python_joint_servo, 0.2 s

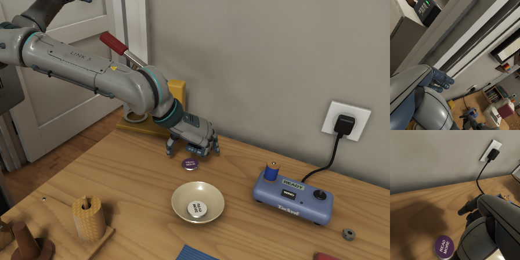R joints 123 -17 -18 48 -143 56 136, 738 -47 795, -6 18 -98, 95 31 0, 65, tips 15 -9 122, 16 104 118, 6 37 87, -8 31 79, -18 32 71. L joints 163 67 86 141 51 101 -46, 380 106 1106, 76 -63 -16, -62 -78 14, 93, tips 15 10 122, 21 -103 119, 4 -105 123, -13 -106 119, -28 -102 98. Torso joints 542. Camera 846 -583 1236, -16 80 -57, 97 23 5
right.servo_j([2.146, -0.299, -0.317, 0.834, -2.490, 0.984, 2.379])
right.gripper.move(0.065)
right.move_thumb(0.015, -0.009, 0.122)
right.move_index(0.016, 0.104, 0.118)
right.move_middle(0.006, 0.037, 0.087)
right.move_ring(-0.008, 0.031, 0.079)
right.move_little(-0.018, 0.032, 0.071)
left.servo_j([2.836, 1.165, 1.497, 2.466, 0.887, 1.763, -0.805])
left.gripper.move(0.093)
left.move_thumb(0.015, 0.010, 0.122)
left.move_index(0.021, -0.103, 0.119)
left.move_middle(0.004, -0.105, 0.123)
left.move_ring(-0.013, -0.106, 0.119)
left.move_little(-0.028, -0.102, 0.098)
torso.move(0.542)

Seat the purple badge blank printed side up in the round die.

right.servo_j([2.145, -0.299, -0.319, 0.834, -2.493, 0.988, 2.378])
right.gripper.move(0.062)
right.move_thumb(0.015, -0.006, 0.122)
right.move_index(0.015, 0.100, 0.119)
right.move_middle(0.007, 0.037, 0.087)
right.move_ring(-0.009, 0.031, 0.079)
right.move_little(-0.018, 0.033, 0.071)
